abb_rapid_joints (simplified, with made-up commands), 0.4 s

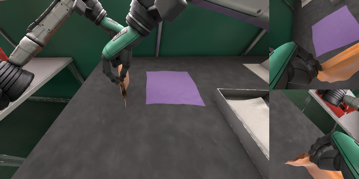R joints 117 19 -76 94 116 -72 -27, 433 114 164, 0 1 -100, -25 97 1, 0, tips 15 50 123, 24 62 125, 6 62 123, -10 43 56, -22 42 51. L joints 106 43 -60 77 103 -87 -35, 618 172 162, 0 1 -100, -32 95 0, 0, tips 12 -45 122, 24 -48 125, 6 -58 123, -10 -43 56, -22 -42 51. Torso joints 111. Base. Head 12 28. Camera 226 19 339, 67 18 -72, 20 -98 -7
T_ROB_R: MoveAbsJ [117.2,18.6,-75.8,94.3,116.3,-72.2,-26.6], v10, fine, tool0;
T_ROB_R: g_MoveTo 0.0;
T_ROB_R: Set_thumb [15.3,50.1,123.0];
T_ROB_R: Set_index [23.8,62.1,124.8];
T_ROB_R: Set_middle [6.0,62.4,123.4];
T_ROB_R: Set_ring [-9.9,42.5,55.9];
T_ROB_R: Set_little [-22.1,41.9,51.1];
T_ROB_L: MoveAbsJ [105.6,43.1,-60.0,76.8,103.5,-87.3,-35.2], v10, fine, tool0;
T_ROB_L: g_MoveTo 0.0;
T_ROB_L: Set_thumb [12.2,-44.8,122.1];
T_ROB_L: Set_index [24.0,-48.5,125.0];
T_ROB_L: Set_middle [5.6,-57.8,123.4];
T_ROB_L: Set_ring [-10.4,-42.6,56.0];
T_ROB_L: Set_little [-21.9,-41.8,50.7];
Set_torso [111.4];
Set_base [0.0,0.0,0.0];
Set_head [12.0,27.9];

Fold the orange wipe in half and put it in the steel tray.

T_ROB_R: MoveAbsJ [114.8,26.1,-72.5,101.5,119.2,-76.5,-30.8], v150, fine, tool0;
T_ROB_R: Set_thumb [17.5,66.2,115.5];
T_ROB_R: Set_index [22.5,53.2,122.1];
T_ROB_R: Set_middle [5.5,57.5,121.3];
T_ROB_R: Set_ring [-10.0,41.9,56.1];
T_ROB_R: Set_little [-21.5,41.1,51.4];
T_ROB_L: MoveAbsJ [104.5,44.8,-59.7,86.3,102.1,-84.3,-25.3], v100, fine, tool0;
T_ROB_L: Set_thumb [16.9,-60.1,115.4];
T_ROB_L: Set_index [20.0,-37.4,119.8];
T_ROB_L: Set_middle [5.5,-53.6,121.4];
T_ROB_L: Set_ring [-10.6,-42.3,56.1];
T_ROB_L: Set_little [-21.5,-41.8,50.6];
Set_base [0.1,0.1,0.0];
